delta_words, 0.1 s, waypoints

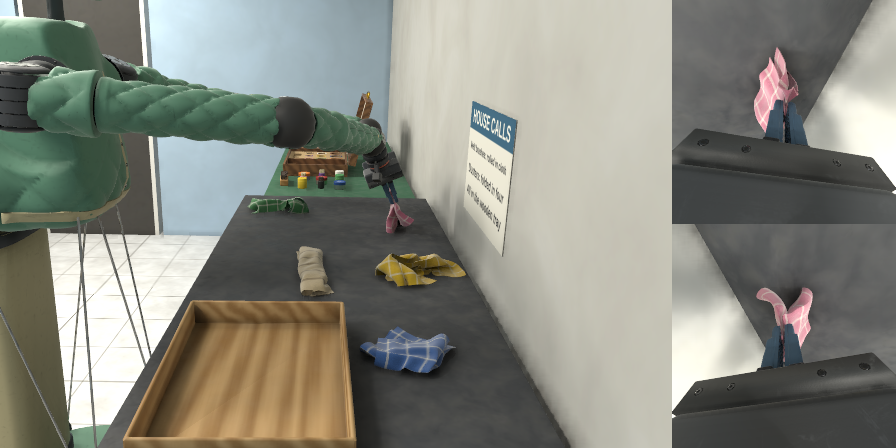R 188 471 1819, 38 89 24, -92 39 1, 4. L 189 470 1907, 38 89 -24, 92 -39 0, 5. Base. Camera 1431, 1 29 96, 100 -2 0

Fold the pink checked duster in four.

R left 15 down 13 tipright 1 close 2 L left 16 down 14 tipright 1 close 1 B500500500
